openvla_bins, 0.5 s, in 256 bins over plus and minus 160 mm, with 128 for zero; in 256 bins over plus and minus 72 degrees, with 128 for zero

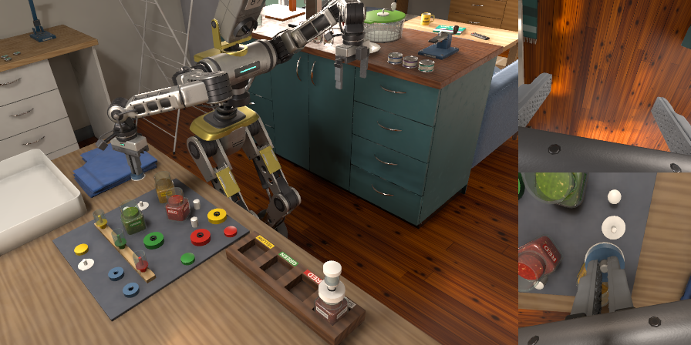R -390 -8 1383, 7 83 55, -86 -23 46, 9. L 301 -304 1419, 8 83 56, 76 -41 51, 110. Base. Camera 894, -8 -83 -56

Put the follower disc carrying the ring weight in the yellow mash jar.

173 112 155 128 127 128 14 128 128 128 128 128 128 255 128 128 128
